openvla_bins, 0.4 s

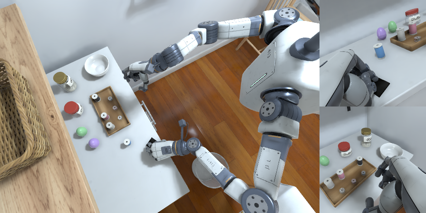R -108 -84 665, -30 69 66, -82 -54 19, 30, tips 16 16 107, 16 78 107, 6 44 74, -10 40 66, -22 39 59. L -41 179 759, -45 7 89, 87 -19 46, 0, tips 21 -44 80, 17 -55 126, 6 -43 75, -10 -40 66, -22 -38 60. Camera 1607, -1 -32 -95

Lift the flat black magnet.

128 128 128 128 128 128 80 128 128 128 128 128 128 128 128 128 128 128 128 128 128 128 127 129 129 128 129 128 0 128 128 128 128 133 126 128 128 128 128 128 128 128 128 128
